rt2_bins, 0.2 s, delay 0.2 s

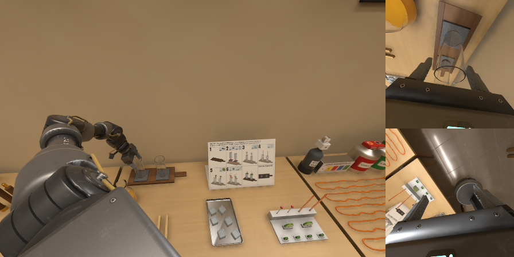R 504 -394 383, 0 0 -100, -86 -50 0, 110. L 339 703 146, 26 -23 -94, 67 75 0, 82. Base. Head 41 37. Camera 115 58 856, 60 53 -60, 66 -75 0

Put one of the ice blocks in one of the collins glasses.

0 128 128 128 128 128 128 0 128 127 153 128 128 128 138 128 128 128 128 128
